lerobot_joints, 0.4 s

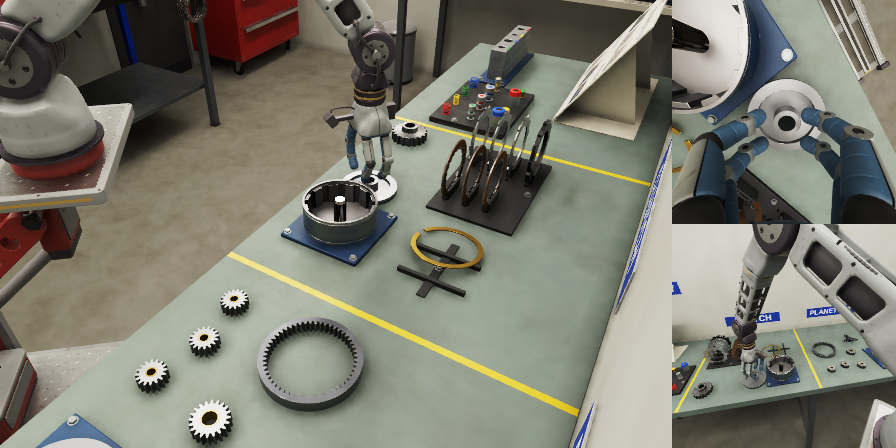R joints 1 47 99 0 34 -103, 784 -11 938, 0 0 -100, -22 98 0, 38, tips 18 -27 147, 18 27 146, -18 27 146, -18 -27 146. Torso joints 538. Base. Camera 586 -927 1524, 11 78 -62, 99 -15 -1
{"j1.pos": 1.0, "j2.pos": 46.9, "j3.pos": 99.0, "j4.pos": -0.4, "j5.pos": 34.1, "j6.pos": -103.3, "grip.pos": 30, "thumb_x.pos": 18.4, "thumb_y.pos": -27.0, "thumb_z.pos": 146.6, "index_x.pos": 18.4, "index_y.pos": 26.9, "index_z.pos": 146.4, "middle_x.pos": -18.4, "middle_y.pos": 26.9, "middle_z.pos": 146.4, "ring_x.pos": -18.4, "ring_y.pos": -27.0, "ring_z.pos": 146.4, "t1.pos": 537.6, "forward.pos": 0.0, "left.pos": 0.0, "turn_left.pos": 0.0}

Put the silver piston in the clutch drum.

{"j1.pos": 0.9, "j2.pos": 47.5, "j3.pos": 98.9, "j4.pos": -0.2, "j5.pos": 33.4, "j6.pos": -103.4, "grip.pos": 30, "thumb_x.pos": 18.4, "thumb_y.pos": -26.8, "thumb_z.pos": 146.5, "index_x.pos": 18.4, "index_y.pos": 26.4, "index_z.pos": 145.8, "middle_x.pos": -18.4, "middle_y.pos": 26.4, "middle_z.pos": 145.8, "ring_x.pos": -18.4, "ring_y.pos": -26.4, "ring_z.pos": 145.8, "t1.pos": 537.6, "forward.pos": -0.1, "left.pos": -0.2, "turn_left.pos": 0.0}
